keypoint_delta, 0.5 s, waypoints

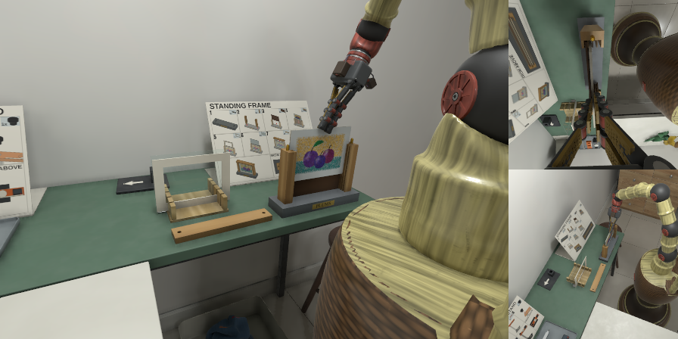R 201 141 762, -41 89 -21, 44 -1 -90, 3. Base. Camera 1163, 1 35 94, 100 -3 0

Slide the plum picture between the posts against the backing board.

R501538499502500497498500505 B500500500
